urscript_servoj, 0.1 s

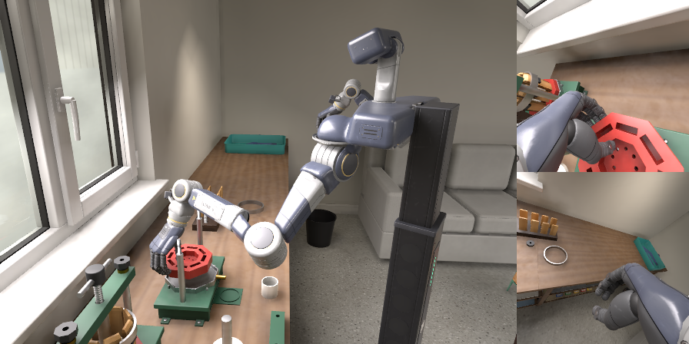R joints 85 82 -49 114 78 -100 30, 396 -376 405, 0 0 -100, 99 -17 0, 16, tips 15 31 124, 23 63 126, 6 62 126, -10 40 66, -22 39 59. L joints 73 56 -73 83 32 -92 73, 468 482 138, -4 -23 -97, -28 -93 24, 34, tips 14 -21 124, 20 -70 125, 4 -70 125, -12 -70 122, -28 -66 109. Torso joints 612. Base. Camera -290 1072 735, 56 -77 -31, -81 -59 1
servoj([1.4844, 1.4396, -0.8511, 1.9914, 1.3612, -1.7401, 0.5212]) # right
rq_move(212) # right
set_thumb([0.015, 0.031, 0.124]) # right
set_index([0.023, 0.063, 0.126]) # right
set_middle([0.006, 0.062, 0.126]) # right
set_ring([-0.010, 0.040, 0.066]) # right
set_little([-0.022, 0.039, 0.059]) # right
servoj([1.2709, 0.9849, -1.2683, 1.4446, 0.5547, -1.6041, 1.2711]) # left
rq_move(164) # left
set_thumb([0.014, -0.021, 0.124]) # left
set_index([0.020, -0.070, 0.125]) # left
set_middle([0.004, -0.070, 0.125]) # left
set_ring([-0.012, -0.070, 0.122]) # left
set_little([-0.028, -0.066, 0.109]) # left
set_torso([0.612])
set_base([0.000, 0.000, 0.0000])

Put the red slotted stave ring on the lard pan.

servoj([1.4847, 1.4362, -0.8543, 1.9925, 1.3577, -1.7377, 0.5200]) # right
rq_move(213) # right
set_thumb([0.015, 0.032, 0.124]) # right
set_index([0.024, 0.062, 0.125]) # right
set_little([-0.021, 0.039, 0.060]) # right
servoj([1.3072, 0.9557, -1.2958, 1.4766, 0.5513, -1.6042, 1.2740]) # left
rq_move(205) # left
set_thumb([0.015, -0.054, 0.113]) # left
set_index([0.020, -0.053, 0.120]) # left
set_middle([0.004, -0.061, 0.122]) # left
set_ring([-0.013, -0.065, 0.121]) # left
set_little([-0.027, -0.067, 0.109]) # left
set_base([0.000, 0.000, 0.0001])
